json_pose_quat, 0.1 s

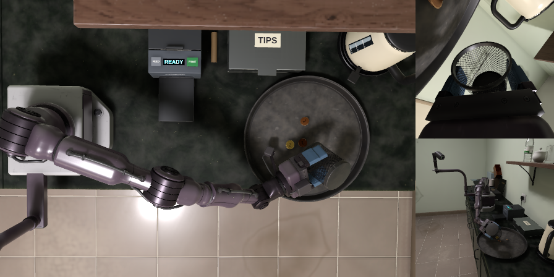R 665 -79 105, 88 47 -4, -33 67 67, 79. Camera 348 19 1100, 3 -4 -100, 100 1 3
{"arm": {"position": [0.665, -0.079, 0.105], "rotation": [0.569, 0.088, 0.714, 0.398], "gripper": 0.079}}

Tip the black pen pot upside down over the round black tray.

{"arm": {"position": [0.665, -0.080, 0.120], "rotation": [0.632, 0.006, 0.697, 0.338], "gripper": 0.074}}
